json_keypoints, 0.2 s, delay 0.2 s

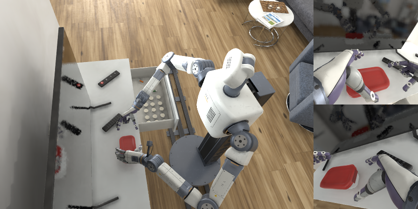R 531 -172 287, 20 83 -51, 96 -28 -8, 96, tips 15 -12 123, 23 106 124, 6 106 125, -10 40 66, -22 39 59. L 557 -20 346, 1 -73 -68, -99 9 -11, 96, tips 15 22 117, 21 -116 118, 4 -117 119, -13 -117 116, -28 -114 95. Base. Camera 614 446 1568, -21 -49 -85, -95 31 6
{"right": {"points": [506.6, -272.5, 348.4, 475.4, -156.1, 291.6, 586.3, -188.6, 282.3], "thumb": [15.1, -12.3, 123.0], "index": [23.3, 105.6, 124.3], "middle": [6.2, 106.3, 125.3], "ring": [-9.9, 40.0, 66.2], "little": [-21.6, 39.4, 59.5]}, "left": {"points": [556.2, 67.6, 428.6, 499.5, -14.4, 340.2, 614.3, -25.2, 352.7], "thumb": [15.4, 22.5, 117.1], "index": [21.0, -116.3, 118.0], "middle": [3.9, -116.8, 119.2], "ring": [-12.6, -117.4, 115.6], "little": [-28.2, -114.0, 95.0]}, "base": [0.0, 0.0, 0.000]}

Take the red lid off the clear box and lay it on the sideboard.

{"right": {"points": [514.0, -261.9, 337.1, 479.2, -146.8, 279.7, 591.8, -174.1, 273.9], "thumb": [14.9, -12.0, 123.1], "index": [23.1, 105.6, 124.3], "little": [-21.4, 39.5, 59.4]}, "left": {"points": [555.9, 66.2, 425.0, 499.1, -14.0, 334.9, 613.5, -27.1, 349.1], "thumb": [15.2, 23.1, 117.0], "index": [21.0, -115.7, 117.4], "middle": [3.9, -117.2, 119.1], "ring": [-12.6, -116.7, 115.8], "little": [-28.7, -114.3, 95.4]}}
